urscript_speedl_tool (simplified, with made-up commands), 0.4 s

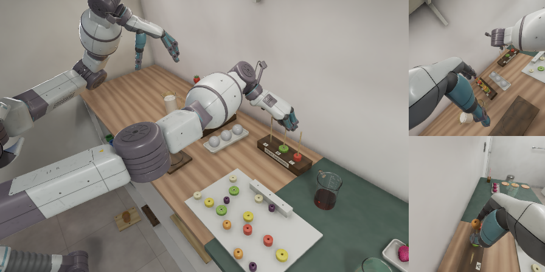R 238 592 818, 37 89 26, 54 1 -84, 22, tips 21 29 153, 22 87 155, 8 54 93. L -214 358 955, 0 100 0, -95 0 -32, 119, tips 21 14 152, 30 -130 154, 6 -130 154. Base. Camera 756, -7 60 80, 99 11 0

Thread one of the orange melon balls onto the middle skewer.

right: speedl(in_tool([0.024, 0.002, -0.038, 0.03, -0.06, 0.01]), a=5)
right: rq_move(208)
right: set_thumb([0.000, 0.000, 0.000])
right: set_index([0.000, 0.000, 0.000])
right: set_middle([0.000, 0.000, 0.000])
left: speedl(in_tool([0.000, 0.000, 0.000, 0.00, 0.00, 0.00]), a=5)
left: rq_move(0)
left: set_thumb([0.000, 0.000, 0.000])
left: set_index([0.000, 0.000, 0.000])
left: set_middle([0.000, 0.000, 0.000])
set_base([0.000, 0.000, 0.000])
